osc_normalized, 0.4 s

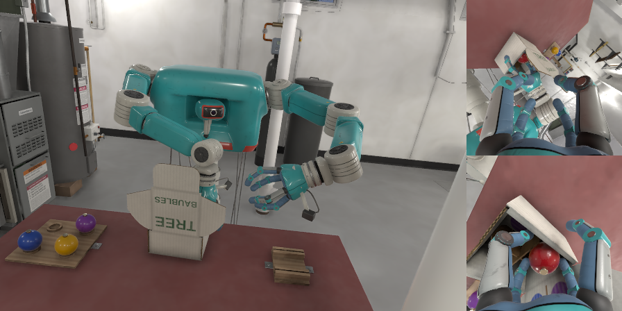R 500 47 74, 12 -2 -99, 99 -5 12, 62, tips 0 -31 123, 51 0 123, 0 44 123, -44 0 123. L 578 182 232, -6 -87 -49, 100 -7 0, 46, tips 0 29 123, 29 0 123, 0 -30 123, -30 0 123. Base. Camera 1201 130 564, -93 -1 -36, -5 99 9

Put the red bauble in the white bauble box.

[-0.001, -0.034, -0.038, -0.001, 0.021, 0.001, 0.26, 0.000, 0.000, 0.000, 0.000, 0.000, 0.000, 0.000, 0.000, 0.000, 0.000, 0.000, 0.000, 0.000, 0.000, 0.000, 0.000, 0.000, 0.000, 0.27, 0.000, 0.000, 0.000, 0.000, 0.000, 0.000, 0.000, 0.000, 0.000, 0.000, 0.000, 0.000, 0.000, 0.000, 0.000]
